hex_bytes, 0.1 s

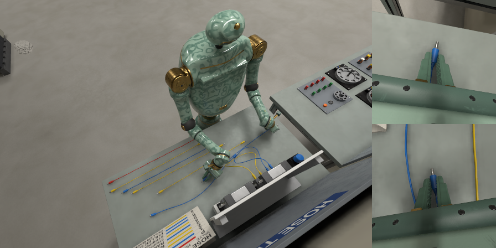R 50 1117 246, -47 79 -40, -65 0 76, 12. L 557 1117 602, 56 79 25, 41 0 -91, 11. Base. Camera 1132, -6 86 50, 100 6 0

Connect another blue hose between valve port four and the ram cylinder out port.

8A47FF71B8048067FAFFF88D80B72A7FB803807FFF800800800
